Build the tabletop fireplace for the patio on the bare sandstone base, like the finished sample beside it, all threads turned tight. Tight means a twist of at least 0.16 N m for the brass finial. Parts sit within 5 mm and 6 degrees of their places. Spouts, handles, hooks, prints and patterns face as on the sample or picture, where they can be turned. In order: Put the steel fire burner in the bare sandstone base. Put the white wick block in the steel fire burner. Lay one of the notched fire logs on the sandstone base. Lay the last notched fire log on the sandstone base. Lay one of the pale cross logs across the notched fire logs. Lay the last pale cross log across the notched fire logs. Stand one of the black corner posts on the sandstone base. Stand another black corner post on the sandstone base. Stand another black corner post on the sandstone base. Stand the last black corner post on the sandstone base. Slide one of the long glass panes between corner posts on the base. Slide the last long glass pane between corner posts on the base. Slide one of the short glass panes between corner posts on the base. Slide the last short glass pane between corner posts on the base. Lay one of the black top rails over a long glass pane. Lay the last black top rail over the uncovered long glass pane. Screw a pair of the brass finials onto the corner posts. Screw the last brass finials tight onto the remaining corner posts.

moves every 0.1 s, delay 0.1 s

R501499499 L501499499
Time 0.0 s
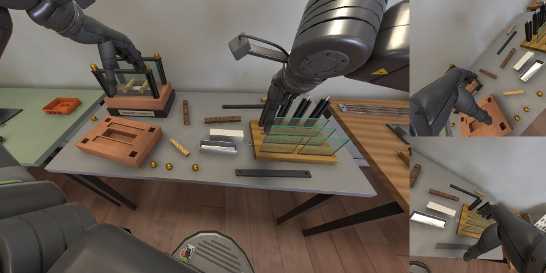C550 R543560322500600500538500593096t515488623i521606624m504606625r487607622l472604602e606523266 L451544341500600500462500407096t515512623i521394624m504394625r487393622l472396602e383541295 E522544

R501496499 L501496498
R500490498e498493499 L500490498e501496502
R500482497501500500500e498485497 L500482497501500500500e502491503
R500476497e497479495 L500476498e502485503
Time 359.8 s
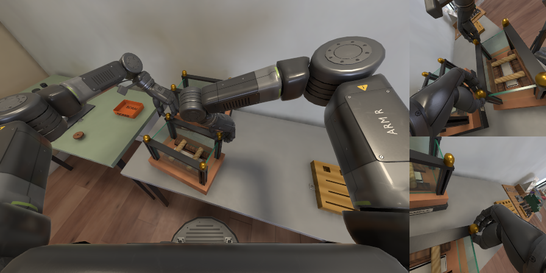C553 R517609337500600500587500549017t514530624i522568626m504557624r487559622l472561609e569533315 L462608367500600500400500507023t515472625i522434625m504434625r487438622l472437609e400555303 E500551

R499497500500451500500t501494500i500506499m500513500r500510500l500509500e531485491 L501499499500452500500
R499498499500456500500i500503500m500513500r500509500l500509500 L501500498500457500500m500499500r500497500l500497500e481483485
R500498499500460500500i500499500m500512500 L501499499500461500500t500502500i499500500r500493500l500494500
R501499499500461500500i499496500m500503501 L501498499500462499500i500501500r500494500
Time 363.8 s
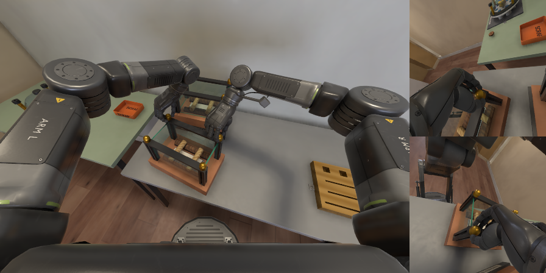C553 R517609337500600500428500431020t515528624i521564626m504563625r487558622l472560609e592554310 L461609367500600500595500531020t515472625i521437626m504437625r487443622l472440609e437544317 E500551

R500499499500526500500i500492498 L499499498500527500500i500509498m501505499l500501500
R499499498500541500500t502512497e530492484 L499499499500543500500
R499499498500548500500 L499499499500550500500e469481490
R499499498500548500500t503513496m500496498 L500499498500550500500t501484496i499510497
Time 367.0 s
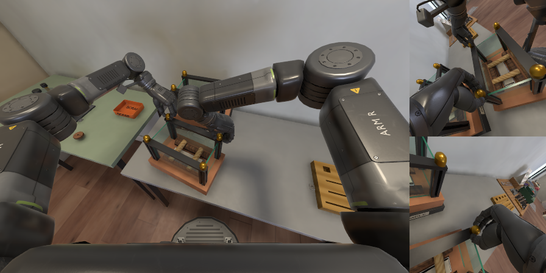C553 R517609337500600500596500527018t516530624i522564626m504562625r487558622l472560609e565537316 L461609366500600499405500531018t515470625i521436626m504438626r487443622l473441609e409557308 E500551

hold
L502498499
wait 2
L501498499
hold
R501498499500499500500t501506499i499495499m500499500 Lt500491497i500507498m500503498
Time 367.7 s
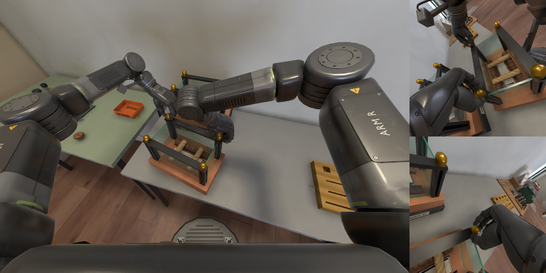C553 R517609337500600500596500528018t516530624i522564626m504562625r487558622l472560609e565537316 L462609367500600499405500531018t515470625i521436626m504438626r487443622l473441609e409557308 E500551

R501498499500498500500t500501500i500499500m500499500e500494499 L501497499501498500500t500499500i500501500m500501500
R501497499500493500500t500499500i500501500m500501500r500501500l500501500e502495499 L501497499501492500500t500501500i500499500m500499500r500499500l500499500
R501498499500483500500t500499500i500502500m500502500r500502500l500502500 L501497499500483500500t500501500i500498500m500498500r500498500l500498500
R501498499500470500500t500498500i500502500m500503500r500503500l500503500 L500498498500470500500t500501500i500498500m500498500r500497500l500497500
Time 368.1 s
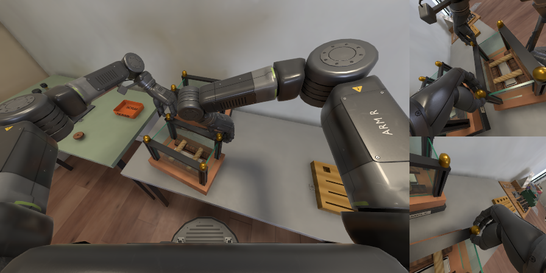C553 R517609337500600500592500539022t516528624i522566626m504564625r487559622l472560609e566535315 L462609367500600500402500519022t515472625i521434626m504436626r487442622l473440609e406557306 E500551

R501498499500457501500t500498500i500503500m500503500r500504500l500504500e523486494 L501498499500457501500t500502500i500498500m500497500r500496500l500496500
R501499498500451501500t500495500i500504500m500506500r500508500l500508500 L501498498500451500500t500506500i500494500m500495500r500490500l500491500e468484478
R501499498500455500500t500497500m500504500r500510500l500509500 L502498498500455500500t500505499i500495499r500490500l500490500
R502499498500460500500l500508500 L501499498500459500500t500503499i500498499r500492500
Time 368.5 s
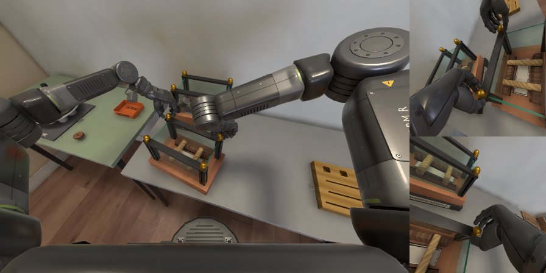C553 R517608337500600500557500582029t516525624i522569626m504568625r487565622l472567609e574531314 L462608367499600500406499465029t515475625i521430626m504432626r487436622l472434609e396554299 E500551

R501499499500462500500i499500499r500504500e531494490 L502498500500462499500i500501500
R501500499500462500500 L502499500500463499500t500499500
R501499499500461500500 L501499499500463500500e502480500
R502499498500459501500e536499483 L501500498500462500500
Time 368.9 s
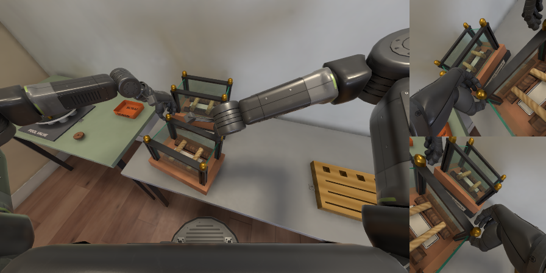C553 R517609337501600499506500600031t515524624i521569625m504569625r487571622l472573609e586529310 L462609367500600499438499422032t515477624i521430626m504430626r487430622l472428609e391547295 E500551

R502498498500457501500 L502498499500460500500
R501497499500454501500 L502497500501458500500
R501501499500460500500e521494486 L501500500501463500500
R501499500500468501500e508487490 L500499501500471500500
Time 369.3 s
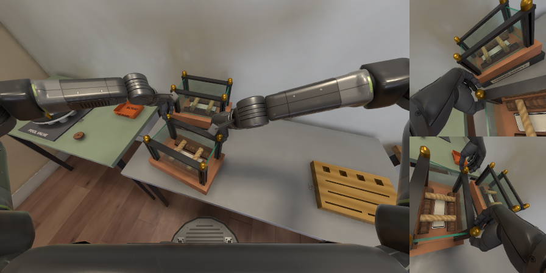C553 R517609337501600500441501581031t515524624i521570625m504569625r487571622l472573609e601528301 L462609367500600500495500400031t515476624i521430626m504430626r487430622l472428609e395542299 E500551

R500499499500474500500e499482494 L499499500500476500500
R500499499500477500500 L499499499500478500500
R500499499500477500500e497491498 L500499498500479500500
R500498500500476500500e506510500 L501499499500478500500
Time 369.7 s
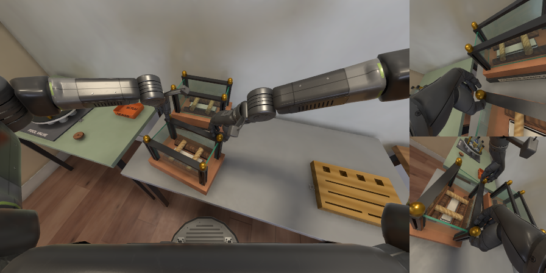C553 R517609337501600499417501555031t515524624i521570625m504569625r487571622l472573609e601522299 L462609367500600500527500404031t515476624i521430626m504430626r487430622l472428609e401542303 E500551

R500499500500476500500e515531502 L501499499500478500500
R501499499500475501500e519545502 L501498500500478500500
R501499499500474501500t499500500e515546502 L501498500499478501500
R501499498501473500500e508544503 L500499499499476501500
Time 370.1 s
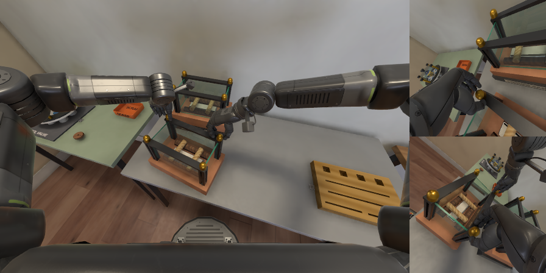C553 R517609337500600500404500528031t516524624i521570625m504569625r487571622l472573609e605532300 L461608367501600500553500415031t515476624i521430626m504430626r487430622l472428609e406542307 E500551

R500499498501464500500e496548508 L500500498500468500500
R500500499500453500500 L499500499500459500500
R500500500500446500500 L500499500500452500500e539507515
R500500500500442500500 L499501499499448500500e543498513
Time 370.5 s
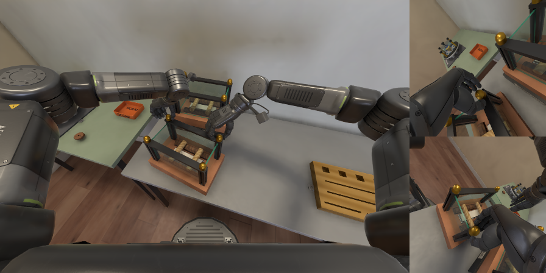C553 R517610337500600500404500472031t515523624i521570625m504569625r487571622l472573609e604551303 L461609367500600500587500451031t515476624i521430626m504430626r487430622l472428609e417544312 E500551

R499498499500457500500 L499499498500447501500e547489511
R499497498500480500500 L499496499501447501500e543494508
L500497498501462500500
L500498498500483500500
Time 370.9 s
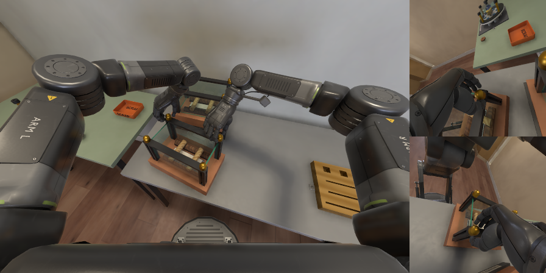C553 R517609337500600499428499431031t515523624i521570625m504569625r487571622l472573609e592554309 L461609367500600500597500523031t515476624i521430626m504430626r487430622l472428609e434542316 E500551

L500499498500496500500
L499499499
hold
hold
